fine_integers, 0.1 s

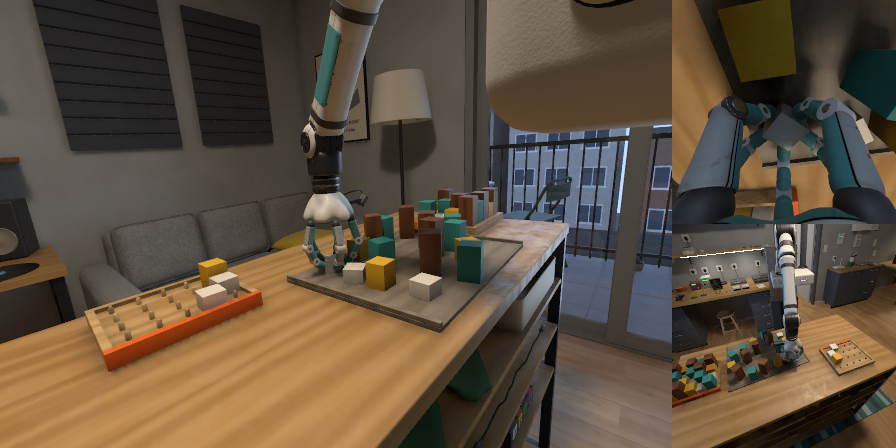R 673 -75 32, 0 0 -100, -61 79 0, 41, tips 0 -29 145, 28 -9 146, 16 22 146, -17 23 145, -28 -9 145. Base. Camera 122 285 257, 81 -55 -22, -58 -81 -8
67256,-7519,3231,10183,-29715,-24,4094,0,-2881,14523,2770,-917,14602,1611,2245,14563,-1742,2315,14530,-2769,-876,14532,0,0,0

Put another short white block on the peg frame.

67315,-7514,3343,10179,-29719,-25,2256,0,-1974,14154,1309,-427,13920,765,1104,13920,-882,1180,13965,-1439,-500,13972,5,0,-1
